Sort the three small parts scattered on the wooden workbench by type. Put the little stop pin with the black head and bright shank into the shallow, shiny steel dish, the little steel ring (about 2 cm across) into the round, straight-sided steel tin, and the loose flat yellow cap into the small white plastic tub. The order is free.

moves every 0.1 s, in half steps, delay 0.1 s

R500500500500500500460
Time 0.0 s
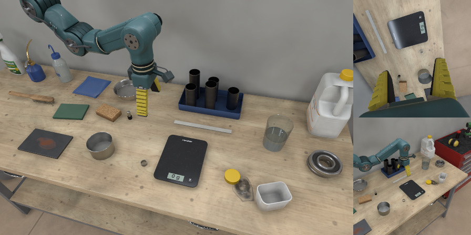C546 R473632397500600500472500404092e416597440

R496516498500500500460
R490540493500500500460
R481568488500500500464
R477590484
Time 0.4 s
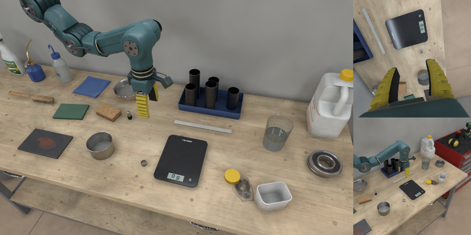C546 R472638396500600500472500404059e415598440

R473602482
R471604481
R471604481
R473604482
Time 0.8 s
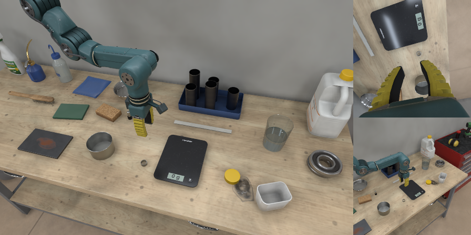C546 R466660392500600501472500404043e410602441

R476598481
R475592483
R479578485
R484562487
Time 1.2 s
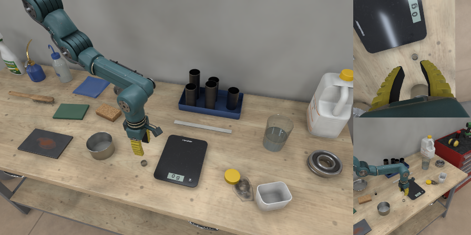C546 R460681388499600501472501404043e410604440

R491538491
R496516498
hold
hold
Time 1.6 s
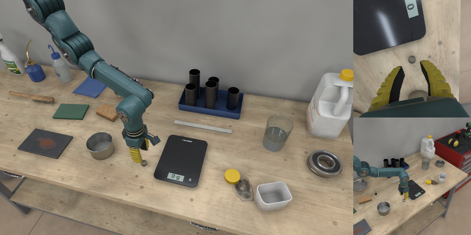C546 R459688387500600500472500404043e411605438

R500502500
R500522500
R500544500
R500554500
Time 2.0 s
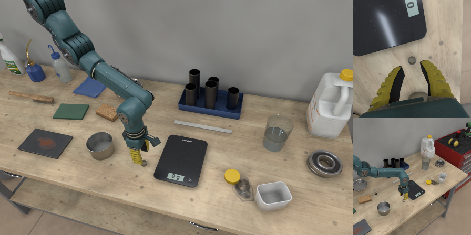C546 R459692387500600500472500404043e411605438

R501552498
R500540500
R500524500
R499512502
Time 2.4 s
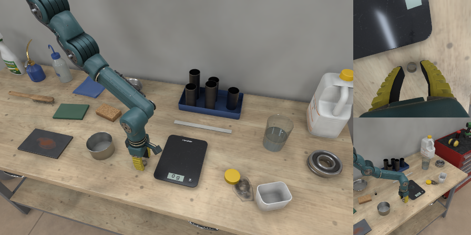C546 R459701387500600500472500404043e416604434

hold
R500500500
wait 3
R500500500500500500469
hold
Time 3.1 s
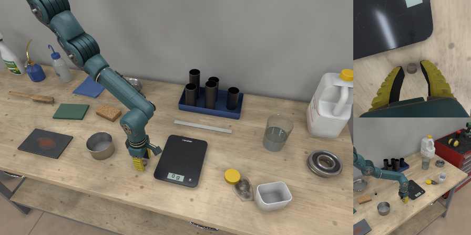C546 R459702387500600500472500404043e417604434

hold
hold
hold
hold
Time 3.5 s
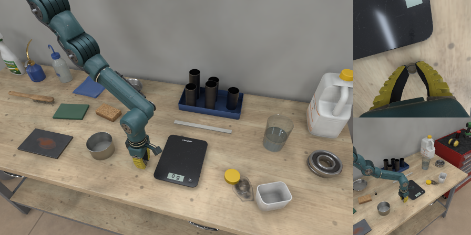C546 R459702387500600500472500404020e417604434

R500490500
R500466500
R495440502500500500494
R483422507
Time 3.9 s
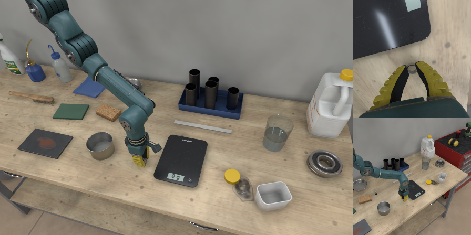C546 R459697387500600500472500404019e415604435

R462426517
R437444527
R418468535
R411486538
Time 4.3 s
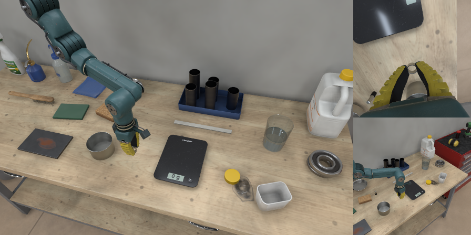C546 R449683391501600499472500404019e402606444

R410498537
R409502539
R411502538
R432502528
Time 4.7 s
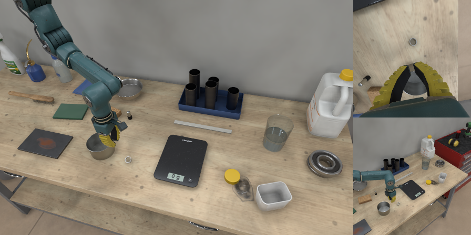C546 R429682399501600500472500404012e387606455

R469502513
R495500502
hold
R500500500500500500530
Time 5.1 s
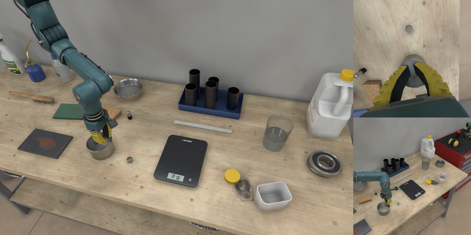C546 R423682401500600500473500404012e382605461

R513500493
R530500486
R550500476
R563504469
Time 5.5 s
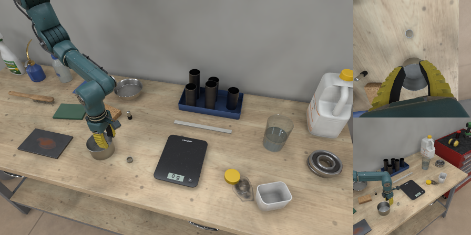C546 R429682398500600500473500404043e385606457

R565512468
R560520470
R546524476
R536522482500500500500
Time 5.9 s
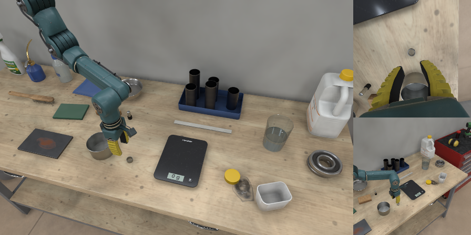C546 R440686393500600500472500404043e394607450

R520516492
hold
hold
hold
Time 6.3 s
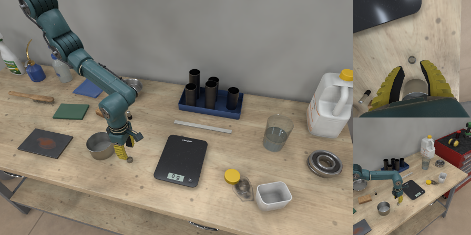C546 R444688391500600500472500404043e399607446

R500524500
R500548500
R500554500
R500548500
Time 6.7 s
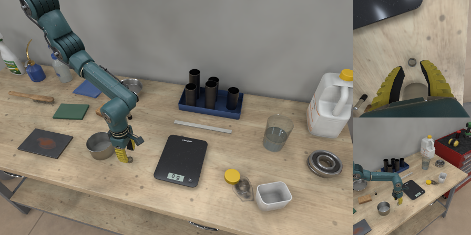C546 R444695391500600500472500404043e400607445

R500538500
R500526500
hold
hold
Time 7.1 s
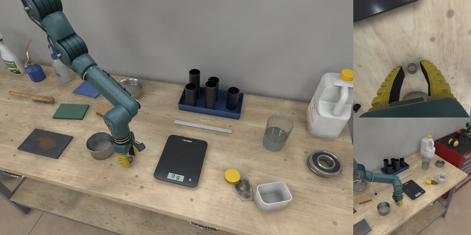C546 R444702391500600500472500404043e404607442

R500500500
hold
R500500500500500500469
hold
hold
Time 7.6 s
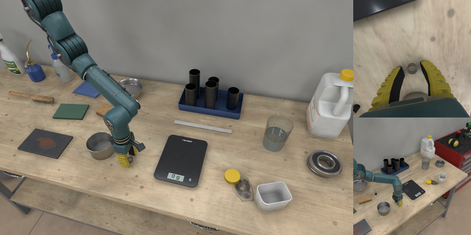C546 R444702391500600500472500404041e404608442

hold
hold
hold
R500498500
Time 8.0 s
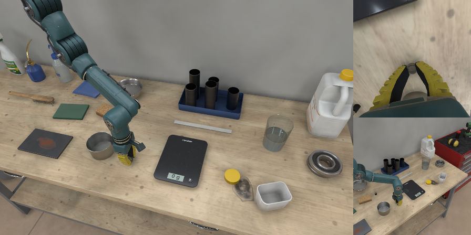C546 R444702391500600500472500404018e403608442

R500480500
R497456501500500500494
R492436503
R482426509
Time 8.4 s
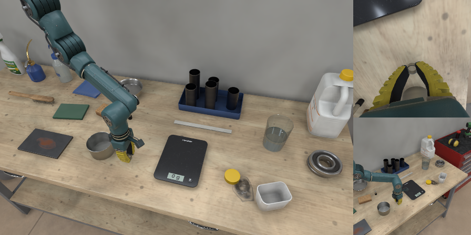C546 R444696391500600500472500404021e401607444

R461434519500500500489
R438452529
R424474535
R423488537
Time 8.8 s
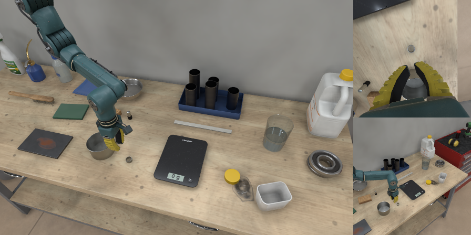C546 R434683396501600499472499404014e391607452

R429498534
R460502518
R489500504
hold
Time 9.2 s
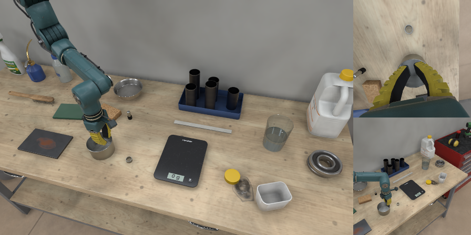C546 R422682401501600499472500404013e382605461

hold
hold
R518500491500500500529
R536500482
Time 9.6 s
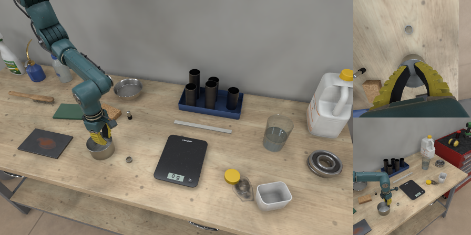C546 R422682401500600500472500404014e382605461

R555500472
R562506471502500501500
R565514470
R556522474
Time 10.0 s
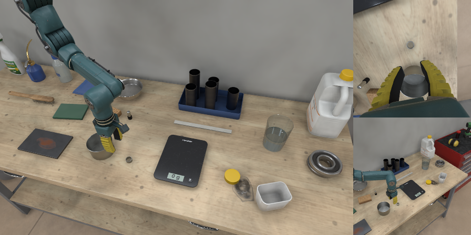C546 R436684394500600500472500404043e392607451

R542524479
R530522484
R517512493
hold
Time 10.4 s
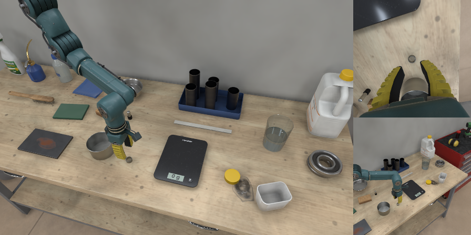C546 R443688391500600500472500404043e399607446

hold
R498500499
R498504499
R500524500
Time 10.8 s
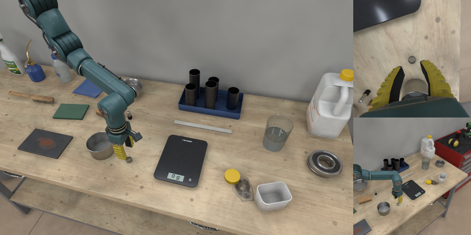C546 R443688391500600500472500404043e398607446

R500544500
R500554500
R500552500
R500540500
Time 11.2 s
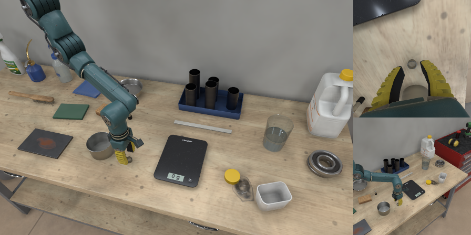C546 R443698391500600501472501404043e401607444

R499526502
R500512500
R500504500
hold
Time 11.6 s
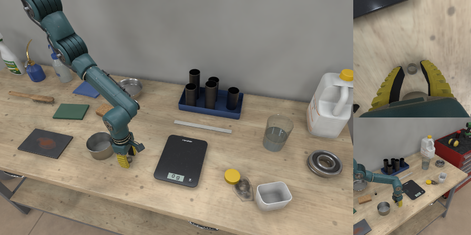C546 R443703391500600500472500404043e403607442

hold
hold
R500500500500500500469
hold
hold
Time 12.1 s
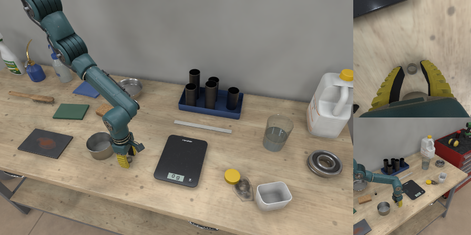C546 R443703391500600500472500404043e403608442

hold
hold
R500500500500500500493
hold
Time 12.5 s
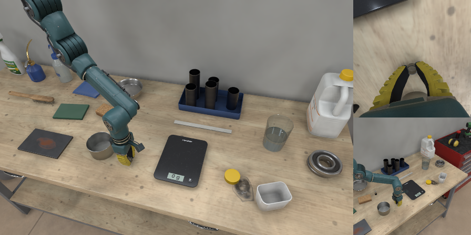C546 R443703391500600500472500404018e403608442

hold
hold
hold
R500496500500500500515
R500474500
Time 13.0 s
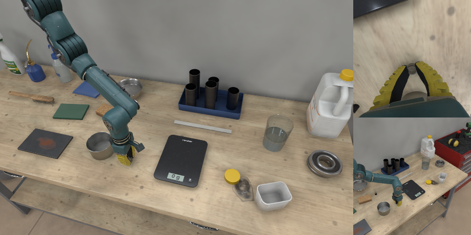C546 R443703391500600500472500404018e403608442

R497448501500500500497
R483424507
R465416516
R437436531
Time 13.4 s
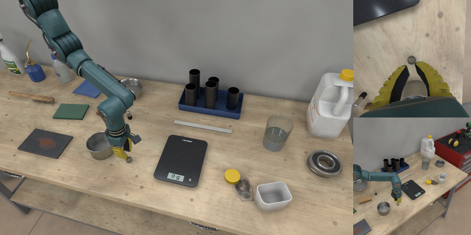C546 R441690392500600500472500404019e398607446

R416464543
R407486547
R415496540
R429502534
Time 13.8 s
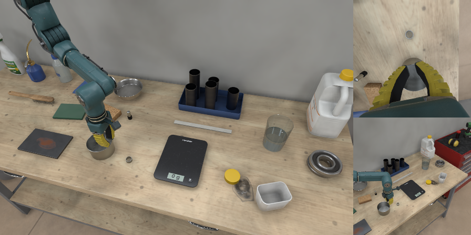C546 R423683400500600500472500404019e384605459

R446502527
R470500514
hold
hold
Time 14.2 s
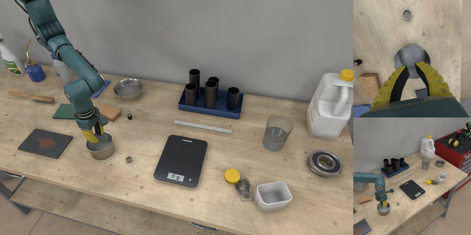C546 R414683405500600500472500404019e378603467

hold
R523498489500500500524
R550498476
R575496462
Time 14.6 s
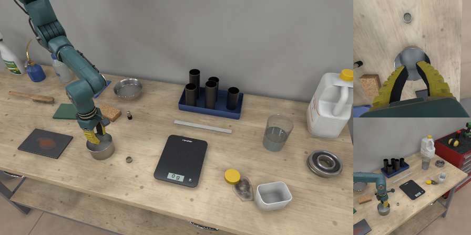C546 R417683403500600500472500404029e379603465

R586500458
R590508456
R580520462
R562526471
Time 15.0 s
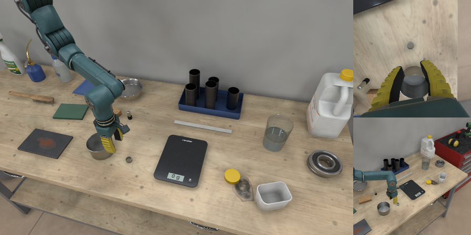C546 R435684395500600500472500404044e390606453

R544526480
R521516490
hold
hold
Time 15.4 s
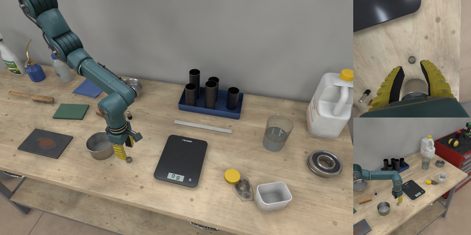C546 R443688391500600500472500404044e399607446

hold
R500500500
R500514500
R500536500
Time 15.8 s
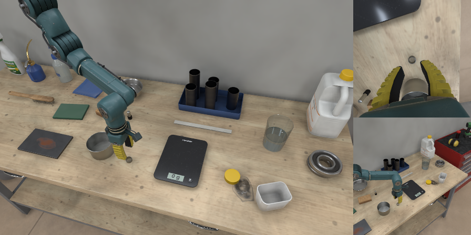C546 R443689391500600500472500404044e398607446

R500552500
R501558498
R500550500
R500534500
